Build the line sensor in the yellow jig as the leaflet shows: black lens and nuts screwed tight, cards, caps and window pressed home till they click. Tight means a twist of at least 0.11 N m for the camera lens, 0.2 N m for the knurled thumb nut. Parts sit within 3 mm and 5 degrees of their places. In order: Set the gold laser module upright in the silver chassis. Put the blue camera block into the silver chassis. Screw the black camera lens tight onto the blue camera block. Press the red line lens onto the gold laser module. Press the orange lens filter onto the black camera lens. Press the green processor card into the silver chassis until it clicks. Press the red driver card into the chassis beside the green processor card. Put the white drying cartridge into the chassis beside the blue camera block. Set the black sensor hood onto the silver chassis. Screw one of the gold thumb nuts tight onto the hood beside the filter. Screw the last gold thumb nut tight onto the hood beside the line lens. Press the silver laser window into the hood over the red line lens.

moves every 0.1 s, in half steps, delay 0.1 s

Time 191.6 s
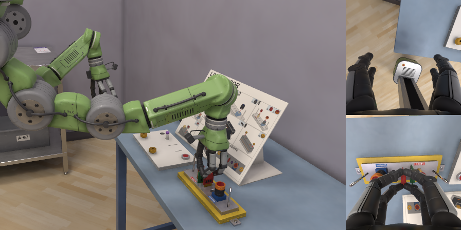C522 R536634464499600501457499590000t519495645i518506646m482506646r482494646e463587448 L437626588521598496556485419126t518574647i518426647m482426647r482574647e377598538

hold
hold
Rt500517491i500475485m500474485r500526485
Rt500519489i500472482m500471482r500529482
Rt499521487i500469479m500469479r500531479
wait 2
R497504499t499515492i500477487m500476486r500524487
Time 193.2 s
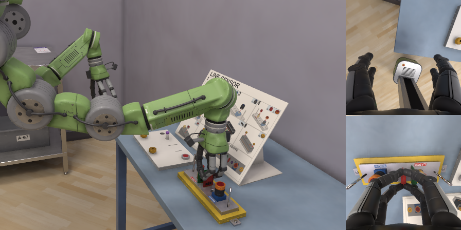C522 R536636464499600501457499590000t519495645i518505645m482506645r482494645e463588448 L437626588521598496556485419126t518574647i518426647m482426647r482574647e378598538

R497516499
R497508499
R496500498
R497496499
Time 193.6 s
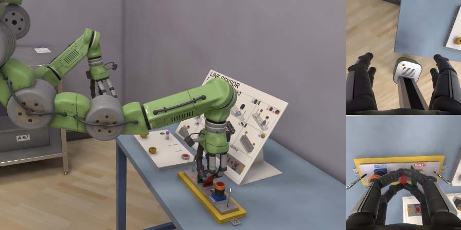C522 R536636464499600501457499590000t519495645i518505645m482506645r482494645e463588448 L437626588521598496556485419126t518574647i518426647m482426647r482574647e378599538

R497492499
hold
R497492499
hold
hold
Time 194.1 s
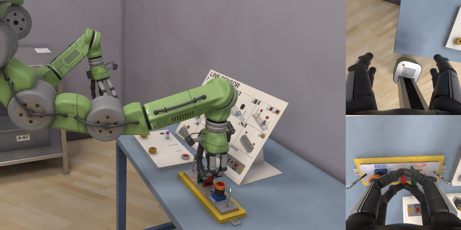C522 R536636464498600501457498590000t519495645i518505645m482506646r482494646e463588448 L437626587521598496556485419126t518574647i518426647m482426647r482574647e377598538

R497492499
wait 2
R497496499
R497500499
hold
R497500499
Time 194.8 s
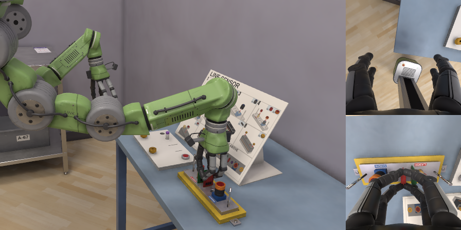C522 R536636464499600501457498590000t519495645i518505645m482506646r482494646e462588448 L437626587521598496556485419126t518574647i518426647m482426647r482574647e377598538

Rt499519489i500473483m500472482r500528482
Rt499514492i500479488m500478487r500522487
Rr500522488
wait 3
Rt500497500i500502501m500501501r500501499
Rt500488500i500508502m500508502r500493500
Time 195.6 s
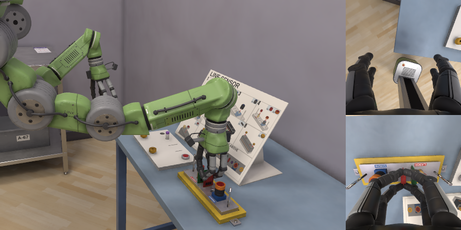C522 R536636464499600501457498590000t519495645i518506645m482506646r482494646e463588448 L437626588521598496556485419126t518574647i518426647m482426647r482574647e377598538

R497502499t500490499i500511503m500510503
Rt500489500i500511503m500511503r500493500
Rt500498501r500494501
Rt500503501i500504502m500503501r500497501
